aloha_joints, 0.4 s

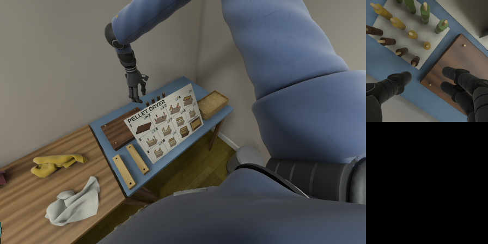R joints 116 9 -128 93 -56 24 25, 799 31 944, -1 0 -100, -84 54 1, 54, tips 0 -40 177, 15 37 178, -15 37 178. Torso joints 675. Base. Camera 127 -27 1482, 57 -20 -80, -33 -94 0
[2.021, 0.159, -2.228, 1.624, -0.971, 0.421, 0.438, 0.35, 0.000, -0.040, 0.177, 0.015, 0.037, 0.178, -0.015, 0.037, 0.178, 0.675, 0.000, 0.000, 0.000]

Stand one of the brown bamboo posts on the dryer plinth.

[1.960, 0.197, -2.204, 1.565, -1.023, 0.381, 0.269, 0.25, 0.000, -0.030, 0.176, 0.015, 0.030, 0.178, -0.015, 0.030, 0.178, 0.674, 0.000, 0.000, 0.000]
